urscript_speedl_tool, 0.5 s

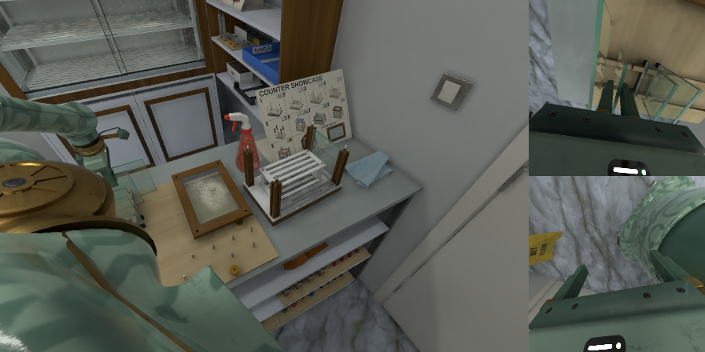R 158 876 -284, 1 100 1, -91 1 42, 110. L -460 522 503, 0 100 0, 47 0 -88, 13. Base. Camera 1517, 0 71 71, 100 0 0

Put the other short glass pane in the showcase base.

speedl(in_tool([0.000, 0.000, 0.000, 0.00, 0.00, 0.00]), a=5) # right
rq_move(0) # right
speedl(in_tool([0.001, 0.001, -0.049, 0.00, 0.00, 0.00]), a=5) # left
rq_move(255) # left
set_base([0.000, 0.000, 0.000])
